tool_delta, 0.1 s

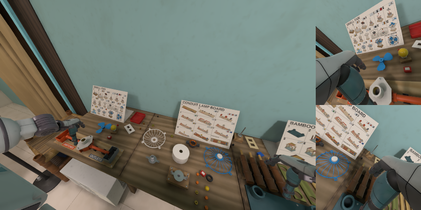R 557 562 193, -2 100 -7, 34 7 94, 119, tips 21 -14 152, 30 130 154, 6 130 154. L -541 595 465, 0 100 1, 21 1 -98, 85, tips 21 13 152, 21 -129 153, 8 -54 93. Base. Camera 1552, 0 60 80, 100 0 0

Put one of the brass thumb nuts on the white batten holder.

Rt500500500i500500500m500500500 L527493502500500505488t500491501i500511502m500500500 B500500500
